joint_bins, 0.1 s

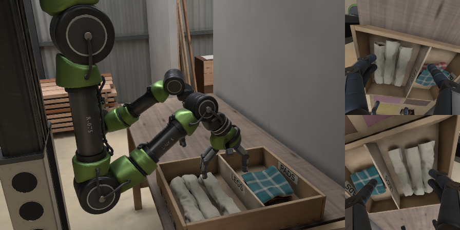R joints -11 -8 132 -8 -83 -159, 446 -153 180, 4 12 -99, -98 17 -2, 110, tips 0 -64 145, 12 63 147, -12 63 146. L joints -23 -5 130 -14 -85 -152, 444 78 186, 3 -13 -99, 99 11 2, 110, tips 0 64 146, 12 -63 147, -12 -63 146. Torso joints 727. Base. Camera 90 -941 685, 23 91 -35, 96 -26 -4

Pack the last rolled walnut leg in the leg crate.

135 126 132 130 125 126 222 128 128 128 128 128 128 128 128 128 137 125 134 133 126 123 223 128 128 128 128 128 128 128 128 128 128 128 128 128
